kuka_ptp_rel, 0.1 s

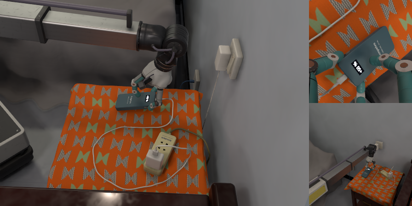R joints -39 237 242 -1 -107 -121, 713 530 614, -22 -19 -96, -92 36 13, 60, tips 0 -43 147, 23 13 143, -39 23 147. Torso joints 369. Camera 1221 9 1382, -45 50 -74, 69 72 6

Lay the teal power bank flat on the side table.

GRIP(45.1)
SET_torso({t1 -2.1})
